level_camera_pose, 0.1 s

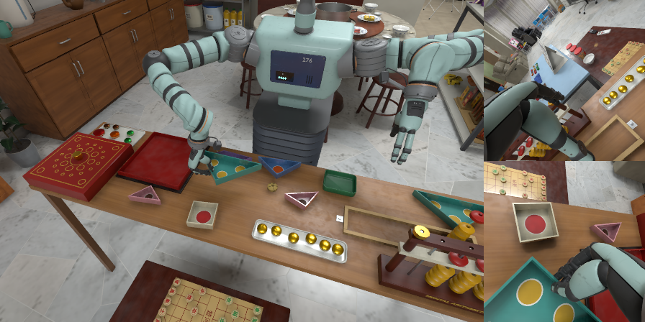R -115 631 600, 47 86 21, -78 52 -35, 2, tips 13 31 104, 17 44 106, 3 46 105. L 370 426 487, 0 100 0, 31 0 95, 81, tips 13 10 103, 18 -89 104, 3 -90 105. Base. Camera 727, -1 70 72, 100 1 0
R471658400547586521422552465002t500500500i500500500m500500500 L593606372500600500531500595081t500500500i500500500m500500500 B500500500

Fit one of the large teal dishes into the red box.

R467655405551585513417552479001t501511496i499492497m500498499
